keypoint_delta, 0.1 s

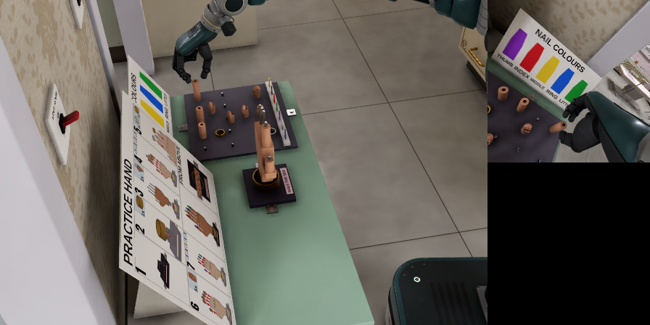R -171 829 1191, 0 100 0, -99 0 -15, 23, tips 15 28 125, 24 66 126, 6 66 125, -10 40 66, -22 40 59. Base. Camera 905, -4 69 72, 100 6 0

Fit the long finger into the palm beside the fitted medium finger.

R499506500504500500495500499t500500500i500500500r500500500l500500499 B500500500
